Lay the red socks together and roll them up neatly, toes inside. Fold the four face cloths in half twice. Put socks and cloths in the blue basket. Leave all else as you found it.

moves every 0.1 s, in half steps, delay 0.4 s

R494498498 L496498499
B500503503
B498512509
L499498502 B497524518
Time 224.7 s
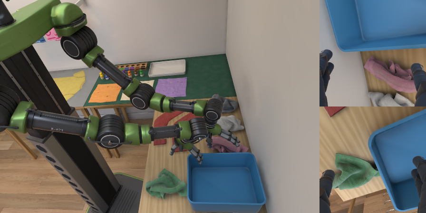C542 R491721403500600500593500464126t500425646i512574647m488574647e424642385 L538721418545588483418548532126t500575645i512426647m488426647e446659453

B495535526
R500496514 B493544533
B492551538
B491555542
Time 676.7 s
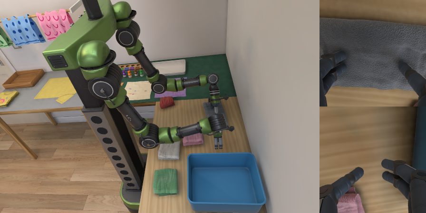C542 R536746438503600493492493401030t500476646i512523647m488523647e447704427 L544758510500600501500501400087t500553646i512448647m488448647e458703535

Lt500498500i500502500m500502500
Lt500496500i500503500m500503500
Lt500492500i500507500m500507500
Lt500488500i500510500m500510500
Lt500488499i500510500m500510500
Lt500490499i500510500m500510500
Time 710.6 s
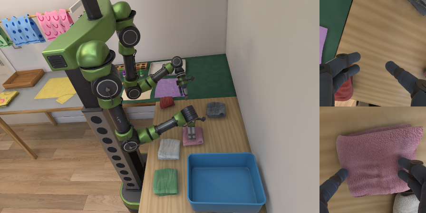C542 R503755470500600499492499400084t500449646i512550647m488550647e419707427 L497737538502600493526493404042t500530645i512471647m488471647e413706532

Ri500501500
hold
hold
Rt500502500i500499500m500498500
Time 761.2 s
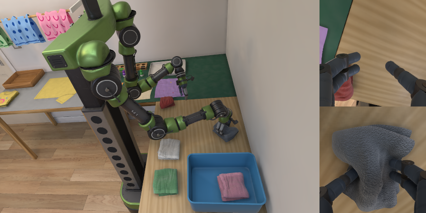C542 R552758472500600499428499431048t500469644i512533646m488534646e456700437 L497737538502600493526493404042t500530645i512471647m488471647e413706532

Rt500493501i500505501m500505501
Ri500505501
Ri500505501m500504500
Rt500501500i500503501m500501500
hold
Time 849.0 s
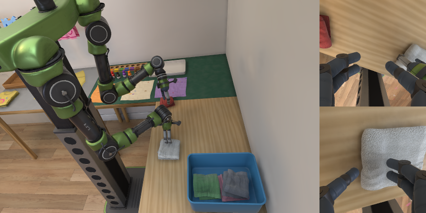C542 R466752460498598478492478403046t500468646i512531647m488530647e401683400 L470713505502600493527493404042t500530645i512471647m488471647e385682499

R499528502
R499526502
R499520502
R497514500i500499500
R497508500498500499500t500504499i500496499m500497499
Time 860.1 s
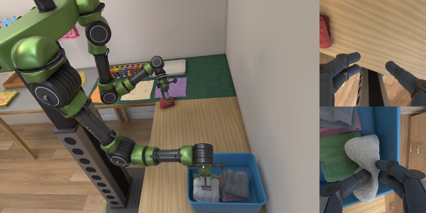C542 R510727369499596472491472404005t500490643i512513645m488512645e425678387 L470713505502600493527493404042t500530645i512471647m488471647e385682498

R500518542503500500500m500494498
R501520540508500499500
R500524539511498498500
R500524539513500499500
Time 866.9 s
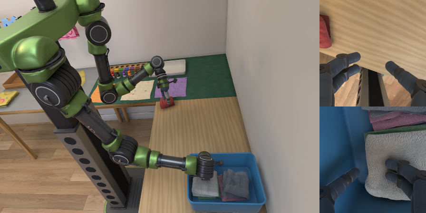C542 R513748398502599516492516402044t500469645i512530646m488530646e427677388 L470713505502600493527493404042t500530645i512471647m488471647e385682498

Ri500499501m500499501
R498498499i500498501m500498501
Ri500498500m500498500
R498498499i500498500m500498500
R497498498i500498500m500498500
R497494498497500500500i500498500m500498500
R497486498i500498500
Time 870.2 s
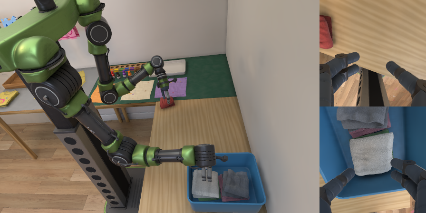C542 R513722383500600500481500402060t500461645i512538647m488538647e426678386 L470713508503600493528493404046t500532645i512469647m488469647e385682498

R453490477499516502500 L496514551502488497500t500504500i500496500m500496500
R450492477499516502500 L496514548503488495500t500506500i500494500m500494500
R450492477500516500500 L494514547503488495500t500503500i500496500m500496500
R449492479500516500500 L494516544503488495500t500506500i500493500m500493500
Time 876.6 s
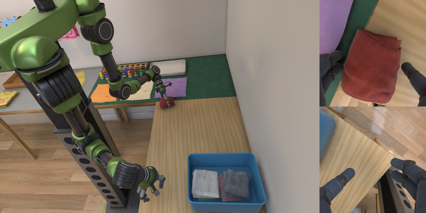C542 R453718361500600500418500442060t500461645i512538647m488538647e379681409 L463757553519598491528486405098t500557646i512442647m488442647e402684505

Lt500496500i500504500m500504500
L498500499497500498500t500496500i500504500m500504500
Lt500496500i500504500m500504500
Lt500496500i500504500m500504500
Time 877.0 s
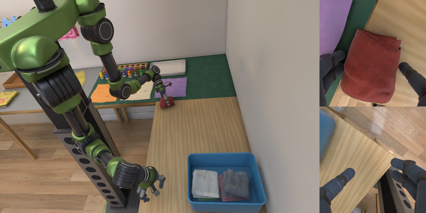C542 R453718361500600500418500442060t500461645i512538647m488538647e379681409 L463757553520598490528484405089t500553646i512447647m488446647e402684505

L497498500497500500500t500496500i500504500m500504500
L497498500496500499500t500496500i500504500m500504500
Lt500496500i500505500m500504500
Lt500495500m500505500
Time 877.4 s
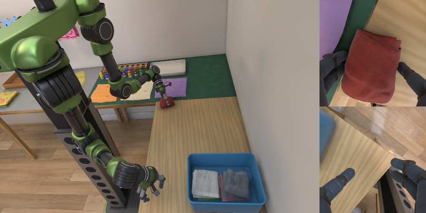C542 R453718361500600500418500442060t500461645i512538647m488538647e379681409 L463757553520597488528482406080t500548646i512451647m488451647e403684506

L499500502498500499500t500495500i500505500
Lt500495500i500505500m500505500
L499500502497500498500t500495500i500505500m500505500
Lt500495500i500505500m500505500
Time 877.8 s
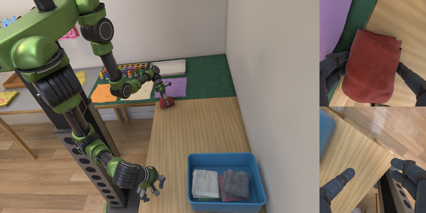C542 R453718361500600500418500442060t500461645i512538647m488538647e379681409 L463757553521597486528480406071t500544646i512456647m488455647e403684506

L498500499496500499500t500495500i500505500m500505500
L498500499i500505500m500505500
Lm500505500
Lt500497499m500502499
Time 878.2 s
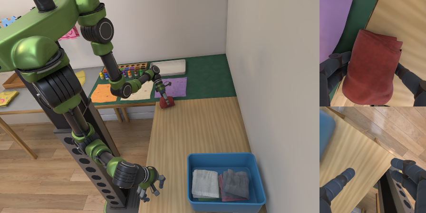C542 R453718361500600500418500442060t500461645i512538647m488538647e379681409 L463757554521597485528479406061t500538646i512461647m488460647e404684507

Lt500496499m500502499
Li500502499
hold
hold
hold
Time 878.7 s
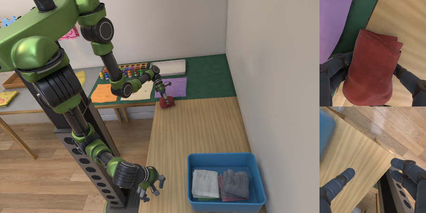C542 R453718361500600500418500442060t500461645i512538647m488538647e379681409 L463757554521596483528477407051t500533645i512466647m488465647e404684508

Lt500499500m500501500
Li500501500
hold
Lt500499500m500502500
hold
hold
Lt500498500i500501500
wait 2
Li500501500
Lm500502500
Li500502500
Lt500499500
hold
L498498499
L498494499t500499500
L500488497503498500500
L501480496503496500500
L502474494t500499500i500501500m500502500
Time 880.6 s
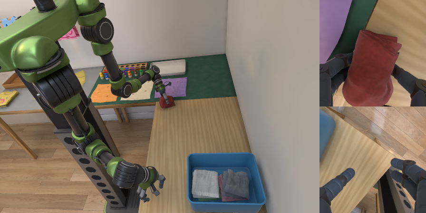C542 R453718361500600500418500442060t500461645i512538647m488538647e379681409 L463757554521596483528478407043t500529645i512470646m488468646e404684508

L502470494502496501500
L501472496t500499500
L500482497i500501500
Lt500499500
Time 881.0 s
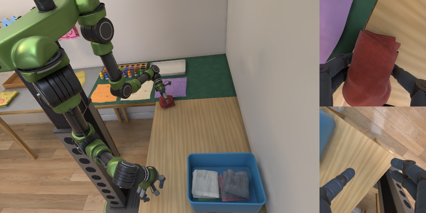C542 R453718361500600500418500442060t500461645i512538647m488538647e379681409 L463755553522596485529479407042t500528645i512470646m488468646e403684507

L498496499i500501500
Lt500499500m500501500
Li500501500
Lt500499500
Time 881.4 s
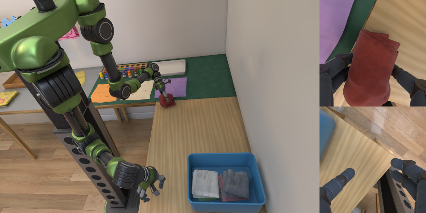C542 R453718361500600500418500442060t500461645i512538647m488538647e379681409 L463751553521597485531479407041t500528645i512471646m488469646e402684505

Li500501500m500501500
L500490500500498500500t500499500
L501476498500494500500i500501500
L502460497503490500500t500499500m500501500
L505454493503490500500
L507452490502490501500t500499500i500501500
L509454487502490501500m500501500
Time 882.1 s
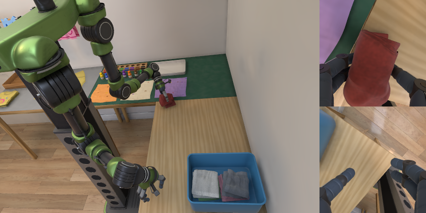C542 R453718361500600500418500442060t500461645i512538647m488538647e379681409 L463750553521597485531479407039t500527645i512472646m488470646e402684505

L512454486502490501500t500499500
L515456486503490500500i500501500
L516456484502490501500t500498500m500501500
L515458481502490501500
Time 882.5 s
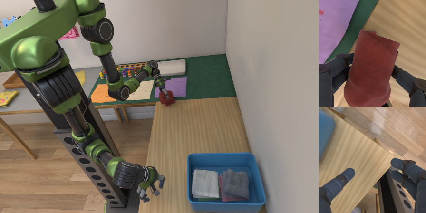C542 R453718361500600500418500442060t500461645i512538647m488538647e379681409 L464743552522597488536481409038t500526645i512472646m488470646e401684502

L519458477500492500500i500501500m500502500
L522460469500496500500
L528460456499500502500i500502500
L534462441t500499500
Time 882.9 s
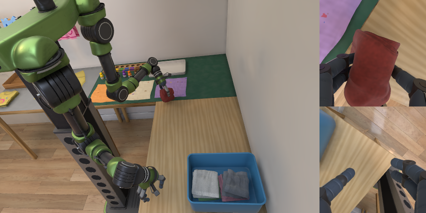C542 R453718361500600500418500442060t500461645i512538647m488538647e379681409 L467736550522597491542482411037t500526645i512473646m488471646e399683499

L539462427498502503500
L542464415498504503500t500498500m500502500
L545464407i500501500
L547466401497504500500
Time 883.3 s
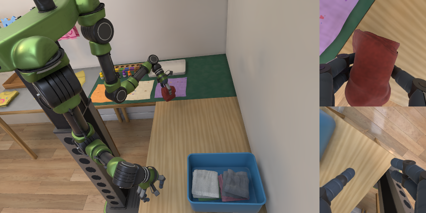C542 R453718361500600500418500442060t500461645i512538647m488538647e379681409 L471729544521597492545483412035t500525645i512473646m488472646e397683498

L545466397497502500500i500502500m500502500
L544468399496504502500t500498499
L541470399498506503500
L539472403499508502500
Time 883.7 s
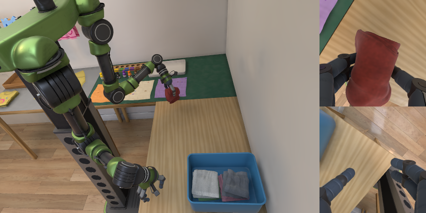C542 R453718361500600500418500442060t500461645i512538647m488538647e379681409 L478722531519598491544483412033t500524645i512474646m488473646e394683498

L535474405497510500500t500499500
L535474405497512500500
L533474404497514500500
L533474401499514502500i500501500
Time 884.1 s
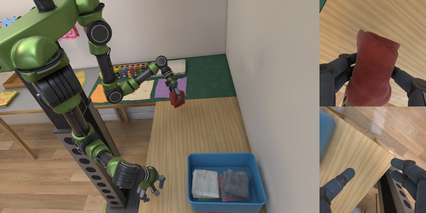C542 R453718360500600500418500442060t500461645i512538647m488538647e379681409 L487717513517598490542483411031t500523645i512476646m488474646e393683500

L534474399499514502500
L532476398496514502500
L530478397496514502500m500502500
L530478394497514500500
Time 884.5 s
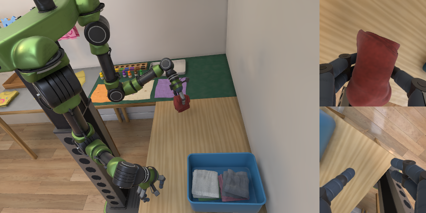C542 R453718360500600500418500442060t500461645i512538647m488538647e379681409 L493713496515598488536483408031t500523645i512476646m488474646e397684503

L529480391499514502500i500501500
L528480390499514502500
L526482389499514502500t500498500
L527482387497514500500
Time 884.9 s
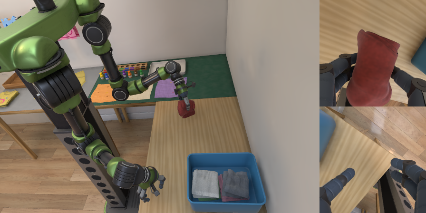C542 R453718360500600500418500442060t500461645i512538647m488538647e379681409 L499709478512598486529483406030t500523645i512476646m488474646e405684504

L521486407497510500500i500501500
L510490444i500502500
Lm500502500
R497498500
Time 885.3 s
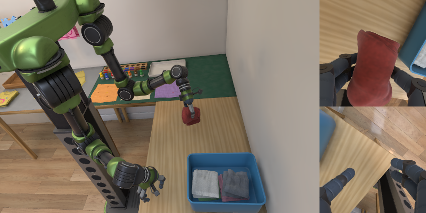C542 R453718360500600500418500442060t500461645i512538647m488538647e379681409 L504705459510598485521483404030t500522645i512476646m488475646e416683501

Lt500498500
hold
L499500502i500502500
Lm500502500
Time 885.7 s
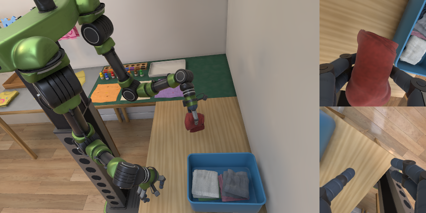C542 R453718360500600500418500442060t500461645i512538647m488538647e379681409 L507704446509598484517483403028t500522645i512477646m488475647e422681498

L499500502
L499500502t500498499
hold
Lm500502499
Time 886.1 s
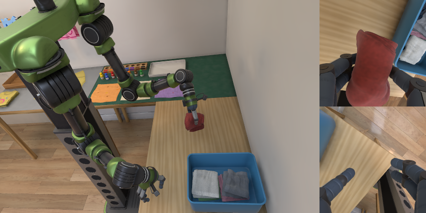C542 R453718360500600500418500442060t500461645i512538647m488538647e379681409 L507704447509598484517482403027t500521646i512478646m488476647e422681498

Lt500498500i500502500
hold
Lm500501500
hold
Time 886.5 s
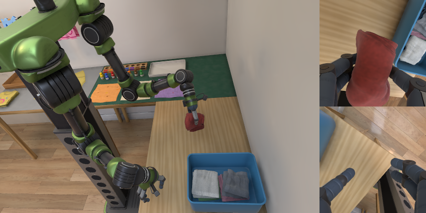C542 R453718360500600500418500442060t500461645i512538647m488538647e379681409 L508704447509598484517482403026t500520645i512478647m488477647e422681498

hold
Lm500502500
hold
L502496477500502500500m500501500
